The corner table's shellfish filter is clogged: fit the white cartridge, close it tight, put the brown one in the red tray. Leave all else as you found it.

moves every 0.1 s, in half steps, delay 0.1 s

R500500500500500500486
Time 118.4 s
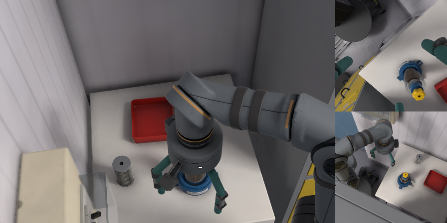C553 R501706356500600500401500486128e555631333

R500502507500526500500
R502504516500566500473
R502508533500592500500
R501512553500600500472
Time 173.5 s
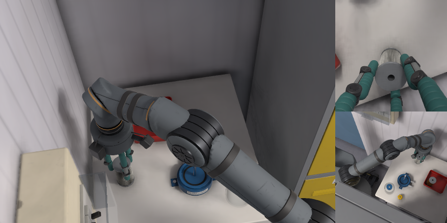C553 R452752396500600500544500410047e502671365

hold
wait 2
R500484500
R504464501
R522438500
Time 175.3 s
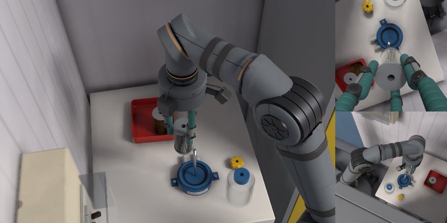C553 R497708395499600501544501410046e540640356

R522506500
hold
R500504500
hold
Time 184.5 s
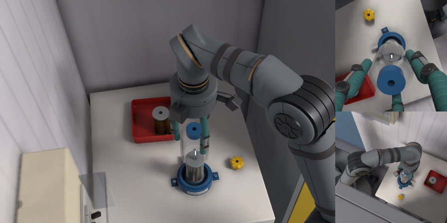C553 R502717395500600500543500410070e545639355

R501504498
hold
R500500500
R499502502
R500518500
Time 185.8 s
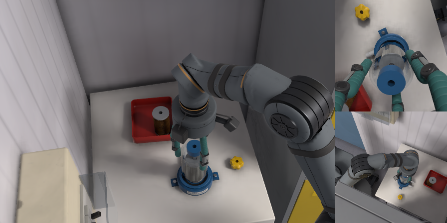C553 R502736395500600500543500410069e545643359

R500526500
R500520500
R500516500
hold
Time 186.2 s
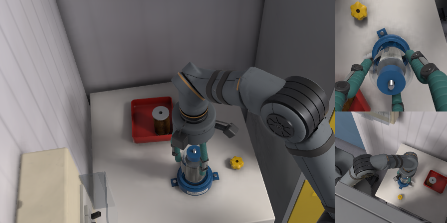C553 R501742395500600500544500410069e543645360

R501502498
hold
hold
R500502500500500500514
hold
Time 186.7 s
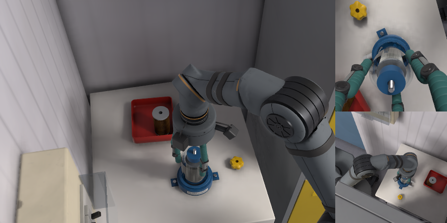C553 R501743395500600500544500410070e543645360

hold
hold
R500500500
hold
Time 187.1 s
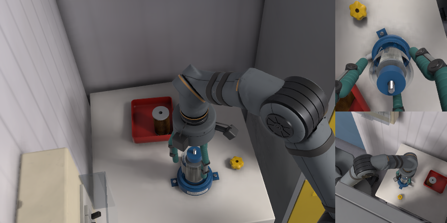C553 R502743395500600500544500410084e543645360

R500492500
R500476500
R500452500
R500430500
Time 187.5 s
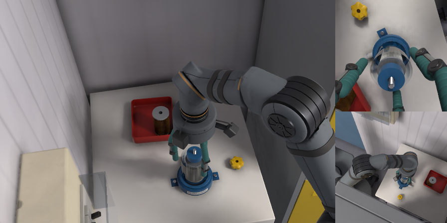C553 R502739395500600500544500410084e544644360

R502420501500500500497
R506424502
R523444508498500499492
R548468517
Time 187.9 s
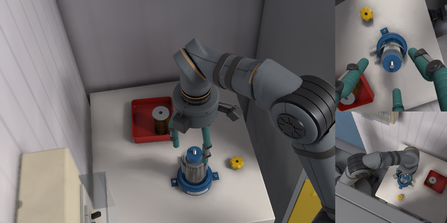C553 R503723395499600501544501410080e547640356

R572496525498500499491
R584524529
R581550529500500500491
R572568525
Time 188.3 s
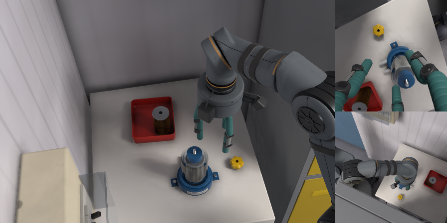C553 R518724401499600500544500410067e555639357

R559580519501500498493
R545588515
R531590511500500500500
R521586509
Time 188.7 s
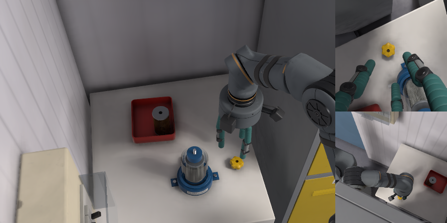C553 R530742405500600500544500410058e561641361

R511568505
R504546501
R501524498
hold
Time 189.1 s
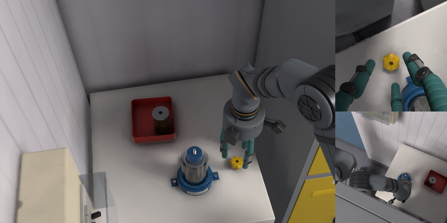C553 R532756406500600500544500410058e559646367

hold
hold
R499518502
R499536502
R499540502
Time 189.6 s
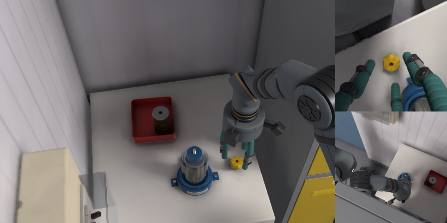C553 R532757406500600500544500410058e559647368

R500532500
R501516498
R500504500
hold
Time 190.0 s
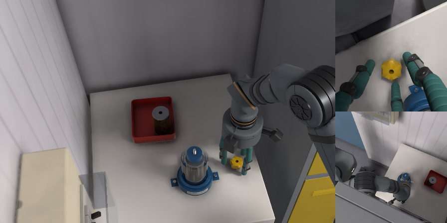C553 R532764406500600500544500410058e557650371

R498500499500500500460
R500500500500500500460
R500500500500500500460
R500500500500500500460
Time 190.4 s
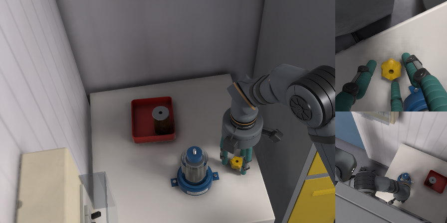C553 R532764406500600500544500410050e557650371

R500500500500500500460
R500500500500500500490
R500500500500500500490
R500500500500500500490
